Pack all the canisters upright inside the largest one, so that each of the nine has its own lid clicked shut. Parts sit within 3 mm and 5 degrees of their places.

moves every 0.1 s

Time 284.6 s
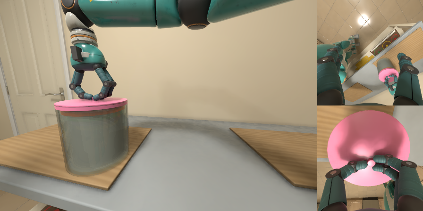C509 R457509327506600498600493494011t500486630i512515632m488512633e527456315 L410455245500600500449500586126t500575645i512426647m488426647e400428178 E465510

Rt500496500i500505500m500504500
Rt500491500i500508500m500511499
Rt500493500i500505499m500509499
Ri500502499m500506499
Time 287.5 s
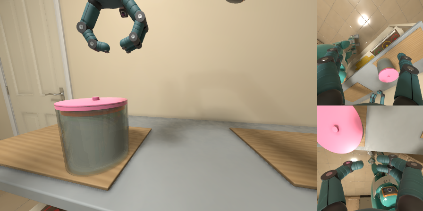C509 R483482307506600500600494495027t500477629i512521631m488521631e552440318 L410455245500600500449500586126t500575645i512426647m488426647e400428178 E465510

done
